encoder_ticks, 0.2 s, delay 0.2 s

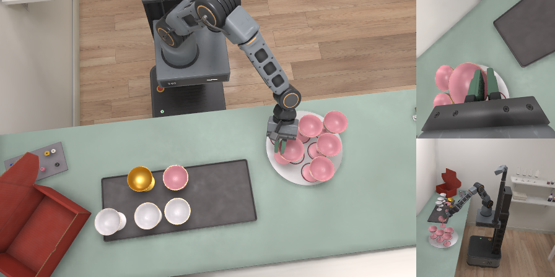R joints -44 29 99 117 -37 115, 533 312 180, 70 -7 -71, -31 -93 -22, 10. Torso joints 472. Base. Camera 741 37 1165, -26 3 -96, 11 99 0
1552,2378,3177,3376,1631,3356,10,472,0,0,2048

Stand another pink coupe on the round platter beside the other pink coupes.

1500,2468,3093,3370,1632,3369,0,472,0,0,2048
